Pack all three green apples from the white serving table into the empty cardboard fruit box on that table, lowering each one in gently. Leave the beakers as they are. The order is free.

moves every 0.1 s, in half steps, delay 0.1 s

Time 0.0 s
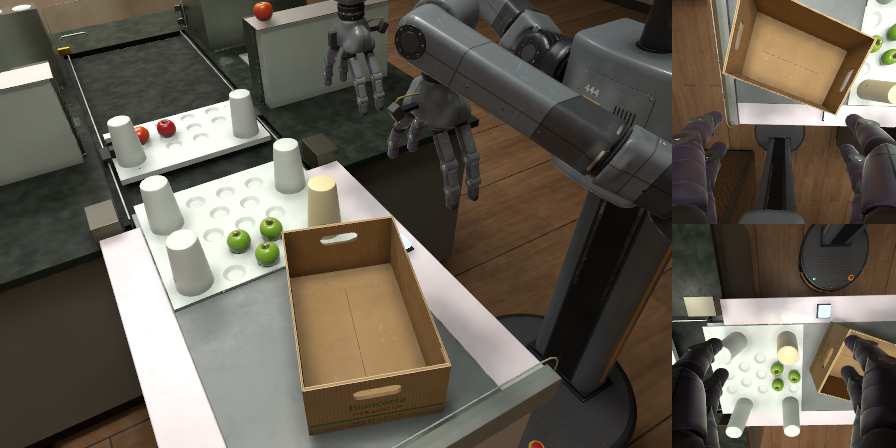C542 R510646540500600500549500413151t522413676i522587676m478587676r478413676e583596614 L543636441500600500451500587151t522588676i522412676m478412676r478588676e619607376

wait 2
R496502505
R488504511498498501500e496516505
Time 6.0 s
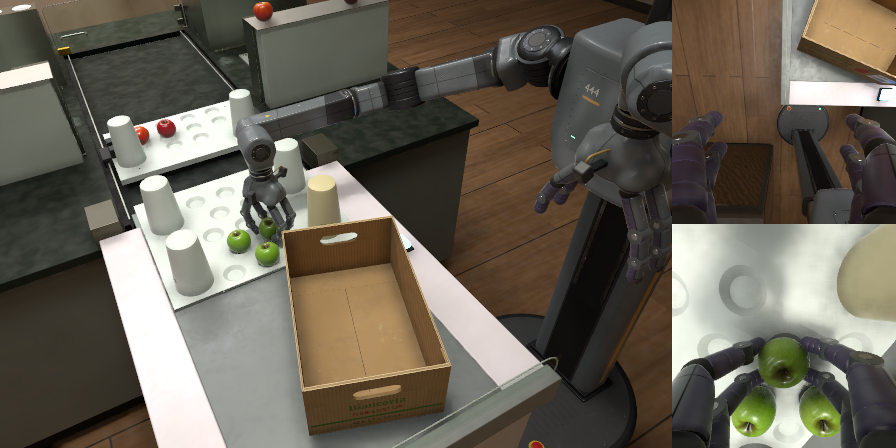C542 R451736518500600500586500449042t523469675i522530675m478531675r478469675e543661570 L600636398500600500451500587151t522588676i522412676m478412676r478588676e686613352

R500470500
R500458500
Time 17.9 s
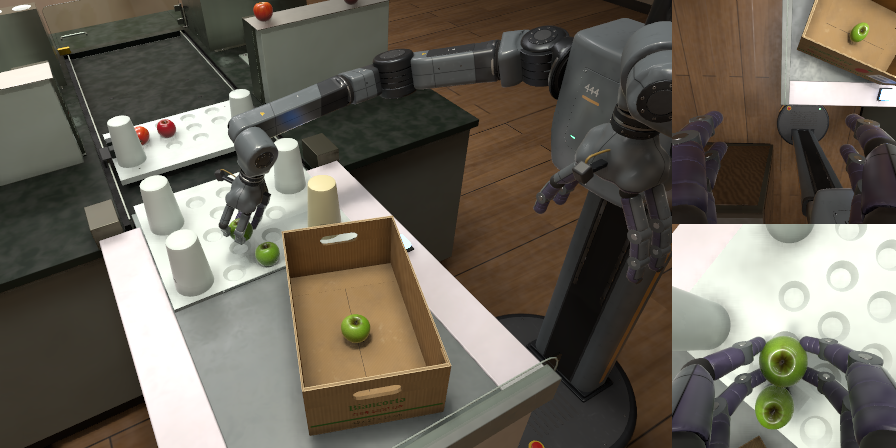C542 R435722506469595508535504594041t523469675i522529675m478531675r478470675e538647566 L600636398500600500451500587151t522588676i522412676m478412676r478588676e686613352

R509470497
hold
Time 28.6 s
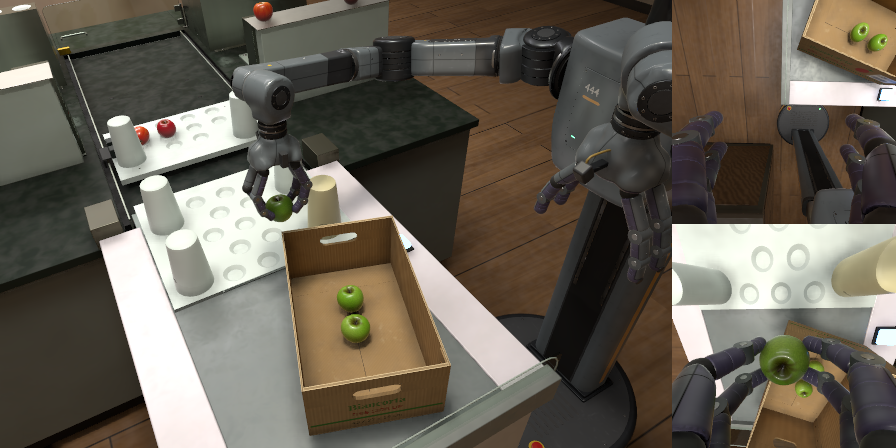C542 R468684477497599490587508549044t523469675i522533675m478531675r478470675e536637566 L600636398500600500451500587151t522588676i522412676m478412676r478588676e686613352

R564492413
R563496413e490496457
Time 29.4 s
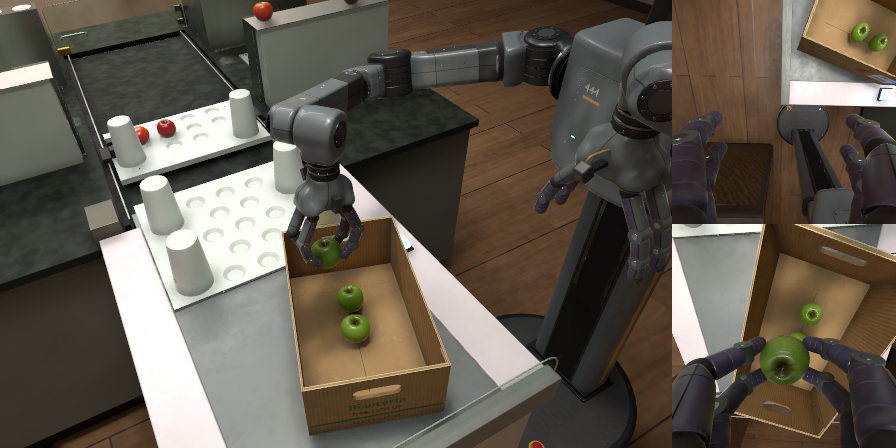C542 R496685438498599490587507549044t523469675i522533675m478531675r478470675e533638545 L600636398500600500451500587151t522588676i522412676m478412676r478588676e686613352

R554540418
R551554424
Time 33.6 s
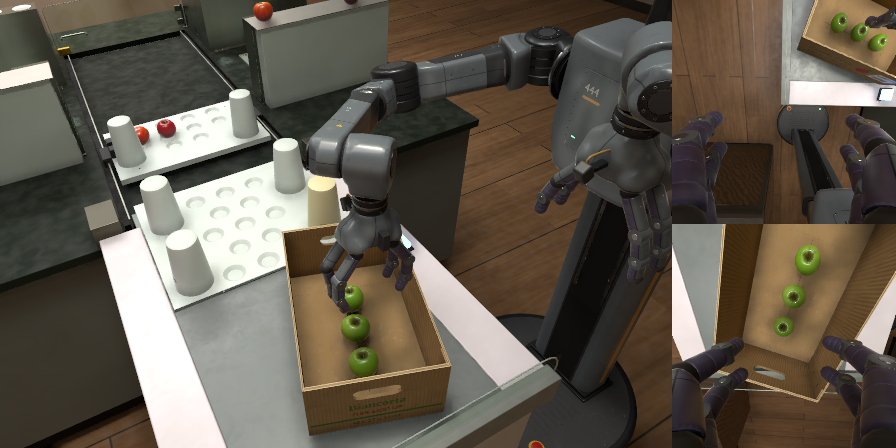C542 R514683414497599490587508548099t522441676i522559676m478559676r478441676e534637523 L600636398500600500451500587151t522588676i522412676m478412676r478588676e686613352

R500500500
hold
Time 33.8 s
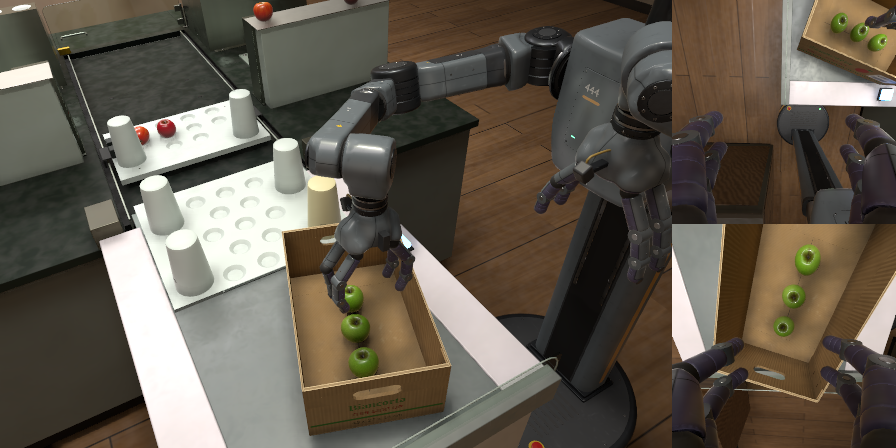C542 R514683414497599490587508548099t522441676i522559676m478559676r478441676e534637523 L600636398500600500451500587151t522588676i522412676m478412676r478588676e686613352

hold
hold
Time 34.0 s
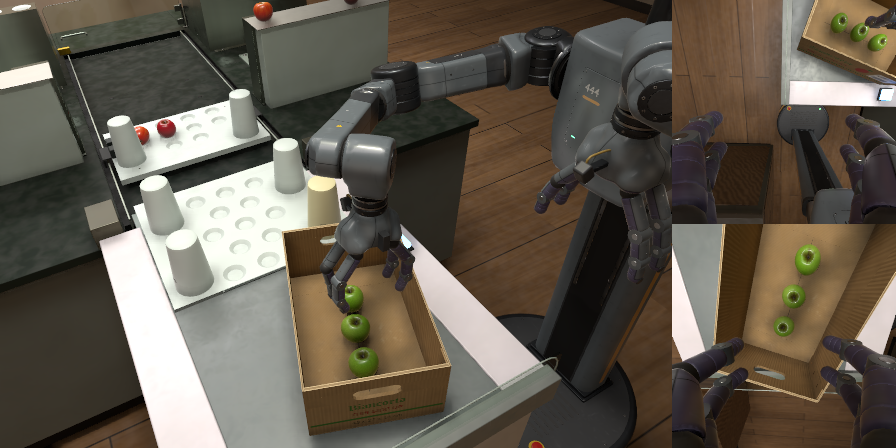C542 R514683414497599490587508548099t522441676i522559676m478559676r478441676e534637523 L600636398500600500451500587151t522588676i522412676m478412676r478588676e686613352

done
